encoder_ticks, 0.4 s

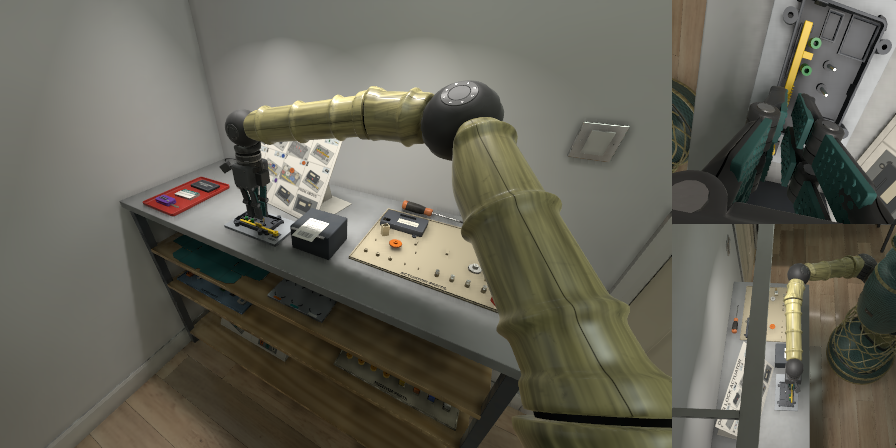R joints 116 10 64 73 -58 -78 3, 853 87 80, 1 2 -100, 77 -63 -1, 8. Torso joints 482. Base. Camera 138 -15 490, 82 -15 -55, -17 -98 0
3369,2164,2771,2876,1384,1163,2078,8,482,0,0,2048

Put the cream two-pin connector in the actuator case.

3432,2252,2751,2960,1378,1161,2176,32,482,0,0,2048
